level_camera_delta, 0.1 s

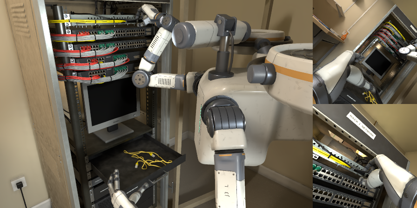R -87 23 1120, -57 44 69, -22 -89 39, 11, tips 15 29 124, 15 65 125, 6 44 74, -10 41 66, -21 39 60. L -92 549 630, 17 -10 98, 92 37 -13, 96, tips 15 12 123, 21 -106 124, 4 -106 125, -13 -107 122, -28 -104 102. Camera 765, 0 38 93, 100 0 0

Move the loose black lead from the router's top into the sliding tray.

R502500500501501502496t500504499i500496499m500500499r500500499l500500499
